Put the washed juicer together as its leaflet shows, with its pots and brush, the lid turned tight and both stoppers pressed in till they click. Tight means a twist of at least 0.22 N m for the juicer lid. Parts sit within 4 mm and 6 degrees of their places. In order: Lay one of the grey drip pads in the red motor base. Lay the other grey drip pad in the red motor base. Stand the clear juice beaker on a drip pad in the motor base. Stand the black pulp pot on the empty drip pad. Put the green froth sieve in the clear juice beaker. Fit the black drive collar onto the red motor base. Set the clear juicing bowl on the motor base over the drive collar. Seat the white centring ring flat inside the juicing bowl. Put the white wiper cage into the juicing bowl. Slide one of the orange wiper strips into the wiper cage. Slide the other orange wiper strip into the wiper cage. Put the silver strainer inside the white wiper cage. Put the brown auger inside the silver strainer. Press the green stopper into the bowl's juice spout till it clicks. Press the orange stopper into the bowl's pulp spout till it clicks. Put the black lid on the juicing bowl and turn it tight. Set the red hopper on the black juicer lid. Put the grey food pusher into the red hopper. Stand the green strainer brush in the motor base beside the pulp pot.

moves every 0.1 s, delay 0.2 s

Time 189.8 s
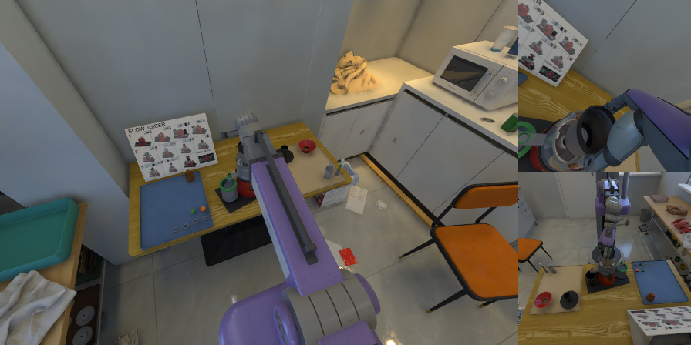C548 R488658430509600501490500600082t515500622i523598621m506596623r492528564l483531556e498610378 E480549

R501504499
R501500499500501500500
hold
hold
hold
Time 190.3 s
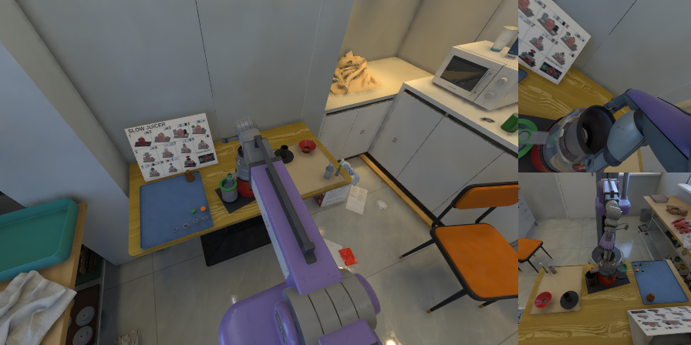C548 R488662430509600501491500600082t515500622i523598621m506596623r492528564l483531556e497613378 E480549

R500502499499499501500
R500505499
R500509499
R501512499500500501500
R501516499
R501518499
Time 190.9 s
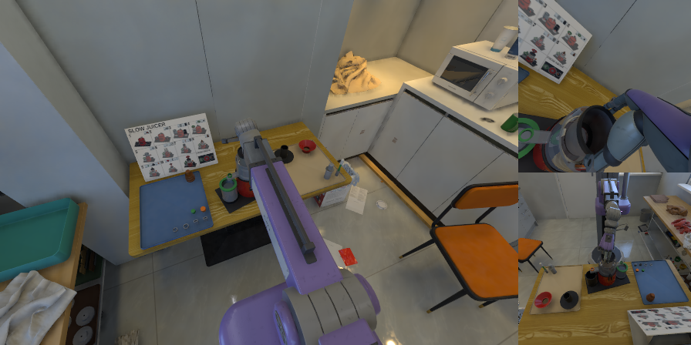C548 R488664430508600500491500600082t515500622i523598621m506596623r492528564l483531556e498615378 E480549

R501515500
R501511499
Ri500493502l500500501
R501501499
hold
